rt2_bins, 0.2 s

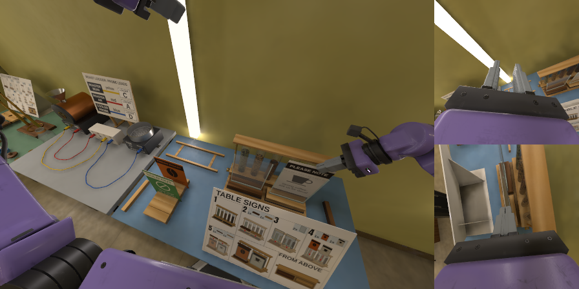R 469 -276 1062, 8 55 -83, 99 -13 1, 0. L 448 168 1459, 90 -15 -40, -38 -74 -56, 30. Base. Camera 128 16 1474, 67 14 -73, 20 -98 0

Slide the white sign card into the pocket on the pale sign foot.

0 127 128 116 128 128 128 254 128 128 128 128 128 128 173 128 128 128
